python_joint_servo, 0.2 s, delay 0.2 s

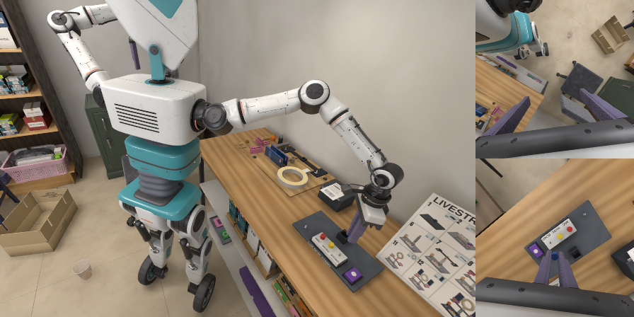R joints -39 119 -92 71 -131 -60 -36, 7 -759 130, 0 0 -100, 100 8 0, 17. L joints -11 135 45 100 -40 104 -141, 339 282 472, 0 0 -100, 0 100 0, 128. Torso joints 398. Base. Camera -559 -526 720, 79 27 -56, 36 -93 6
right.servo_j([-0.680, 2.075, -1.612, 1.235, -2.288, -1.051, -0.628])
right.gripper.move(0.017)
left.servo_j([-0.190, 2.349, 0.786, 1.737, -0.703, 1.815, -2.464])
left.gripper.move(0.128)
torso.move(0.398)
base.move(0.000, 0.000, 0.000)

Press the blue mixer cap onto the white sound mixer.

right.servo_j([-0.672, 2.004, -1.573, 1.271, -2.270, -0.951, -0.680])
right.gripper.move(0.009)
left.servo_j([-0.190, 2.349, 0.786, 1.737, -0.704, 1.816, -2.465])
